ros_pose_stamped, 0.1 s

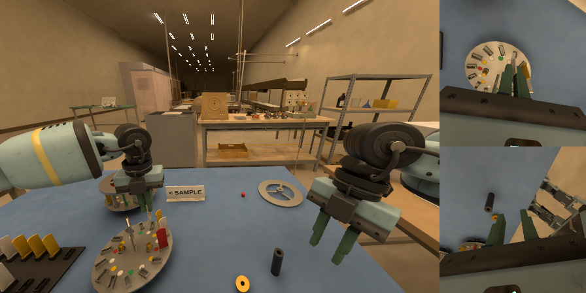R 414 -218 154, -12 24 -96, -87 -49 -1, 28. L 577 192 118, 0 1 -100, 21 -98 -1, 5. Base. Camera 228 -5 434, 93 -4 -35, -5 -100 0
right_pose: {position: {x: 0.4136, y: -0.2177, z: 0.1544}, orientation: {x: -0.855, y: 0.500, z: 0.115, w: 0.074}}
right_gripper: {position: 0.0284}
left_pose: {position: {x: 0.5772, y: 0.1925, z: 0.1178}, orientation: {x: -0.995, y: -0.104, z: 0.002, w: 0.004}}
left_gripper: {position: 0.0053}
base: {forward: 0.0000, left: 0.0000, turn_left: 0.000}

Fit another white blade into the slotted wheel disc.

right_pose: {position: {x: 0.4134, y: -0.2170, z: 0.1547}, orientation: {x: -0.855, y: 0.500, z: 0.115, w: 0.074}}
left_pose: {position: {x: 0.5788, y: 0.1900, z: 0.1114}, orientation: {x: -0.994, y: -0.108, z: 0.002, w: 0.003}}
left_gripper: {position: 0.0000}
base: {forward: 0.0000, left: 0.0001, turn_left: 0.000}
